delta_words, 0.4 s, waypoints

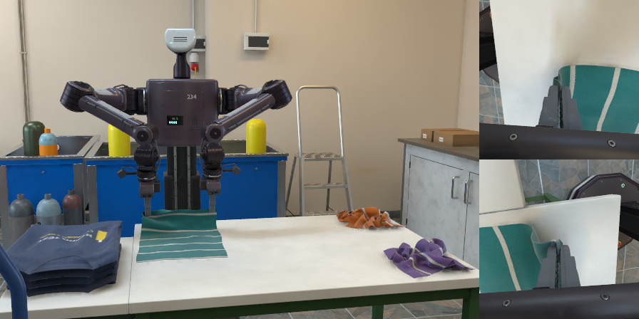R -325 470 1754, -2 99 15, -15 -15 98, 3. L -98 467 1791, -3 99 14, 15 15 -98, 3. Base. Camera 1349, 0 16 99, 100 0 0

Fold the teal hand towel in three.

R right 5 down 5 near 30 tipaway 6 tipleft 1 open 1 L right 5 down 5 near 30 tipaway 6 tipleft 1 open 1 B500500500
